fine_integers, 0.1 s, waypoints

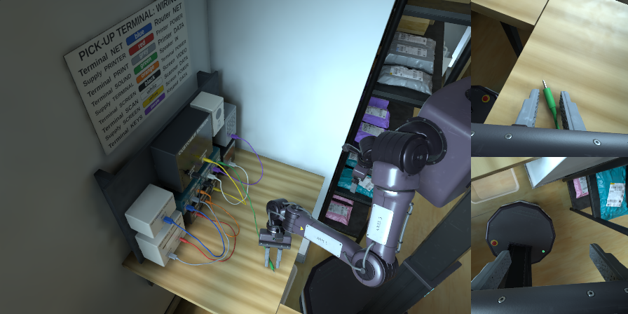R 263 -20 110, 2 -17 -99, 35 -92 16, 110. L 182 462 17, -45 35 -82, 62 79 0, 28. Base. Camera -182 835 1110, 59 -35 -73, -51 -86 0
26262,-2023,10954,29250,5369,-140,11000,18227,46245,1730,-8323,-24107,-2628,2834,0,0,0

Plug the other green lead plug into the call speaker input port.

26333,-2005,10930,29252,5370,-144,11000,18244,46238,1737,-8329,-24113,-2629,34,-8,-9,-2
